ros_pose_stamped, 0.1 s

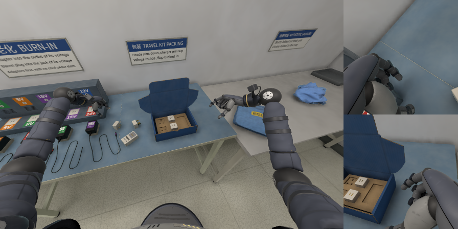R 573 -218 168, -19 64 -74, 96 29 0, 50, tips 15 2 125, 15 92 126, 7 43 74, -10 41 66, -21 39 60. L 633 440 87, -3 -11 -99, -99 15 1, 32, tips 15 -15 124, 15 -79 125, 6 -44 74, -10 -40 66, -22 -39 60. Head 1 46. Camera 131 2 587, 70 2 -72, 3 -100 0
right_pose: {position: {x: 0.5729, y: -0.2179, z: 0.1683}, orientation: {x: -0.557, y: -0.749, z: -0.213, w: 0.288}}
right_gripper: {position: 0.0503}
right_thumb: {thumb_x: 0.0149, thumb_y: 0.0023, thumb_z: 0.1247}
right_index: {index_x: 0.0152, index_y: 0.0919, index_z: 0.1255}
right_middle: {middle_x: 0.0066, middle_y: 0.0433, middle_z: 0.0737}
right_ring: {ring_x: -0.0100, ring_y: 0.0405, ring_z: 0.0662}
right_little: {little_x: -0.0209, little_y: 0.0394, little_z: 0.0595}
left_pose: {position: {x: 0.6329, y: 0.4395, z: 0.0865}, orientation: {x: 0.652, y: -0.756, z: 0.033, w: 0.047}}
left_gripper: {position: 0.0318}
left_thumb: {thumb_x: 0.0150, thumb_y: -0.0147, thumb_z: 0.1241}
left_index: {index_x: 0.0152, index_y: -0.0792, index_z: 0.1252}
left_middle: {middle_x: 0.0060, middle_y: -0.0439, middle_z: 0.0743}
left_ring: {ring_x: -0.0098, ring_y: -0.0403, ring_z: 0.0659}
left_little: {little_x: -0.0217, little_y: -0.0391, little_z: 0.0600}
head: {pan: 0.025, tilt: 0.801}

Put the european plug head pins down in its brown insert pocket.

right_pose: {position: {x: 0.5728, y: -0.2181, z: 0.1684}, orientation: {x: -0.557, y: -0.749, z: -0.213, w: 0.288}}
right_gripper: {position: 0.0499}
right_thumb: {thumb_x: 0.0149, thumb_y: 0.0024, thumb_z: 0.1247}
right_index: {index_x: 0.0154, index_y: 0.0919, index_z: 0.1255}
right_middle: {middle_x: 0.0066, middle_y: 0.0433, middle_z: 0.0738}
right_ring: {ring_x: -0.0100, ring_y: 0.0405, ring_z: 0.0663}
right_little: {little_x: -0.0214, little_y: 0.0386, little_z: 0.0588}
left_pose: {position: {x: 0.6183, y: 0.4238, z: 0.0931}, orientation: {x: 0.641, y: -0.749, z: 0.091, w: 0.140}}
left_gripper: {position: 0.0319}
left_index: {index_x: 0.0145, index_y: -0.0794, index_z: 0.1252}
left_ring: {ring_x: -0.0095, ring_y: -0.0402, ring_z: 0.0659}
left_little: {little_x: -0.0210, little_y: -0.0387, little_z: 0.0598}
